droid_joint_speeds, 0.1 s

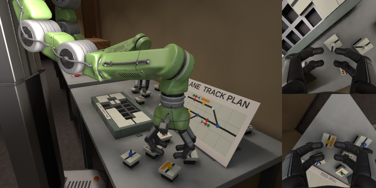R joints 30 12 46 39 139 120 -49, 517 -451 79, 0 0 -100, -93 37 0, 24, tips 18 -20 130, 18 20 130, -18 20 130, -18 -20 131. L joints -17 -7 38 79 125 142 38, 460 80 78, 0 -1 -100, 25 97 -1, 24, tips 18 20 131, 18 -20 131, -18 -20 131, -18 20 131. Torso joints 768. Base. Camera 429 -902 423, 2 94 -34, 100 -3 -2

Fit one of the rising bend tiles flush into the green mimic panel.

[-0.01, 0.01, -0.01, -0.01, 0.00, 0.00, 0.01, 0.81, 0.000, 0.000, 0.000, 0.000, 0.000, 0.000, 0.000, 0.000, 0.000, 0.000, 0.000, 0.000, 0.10, 0.07, -0.19, 0.00, 0.18, -0.23, 0.07, 0.81, 0.000, 0.000, 0.000, 0.000, 0.000, 0.000, 0.000, 0.000, 0.000, 0.000, 0.000, 0.000, -0.001, 0.000, 0.000, 0.00]
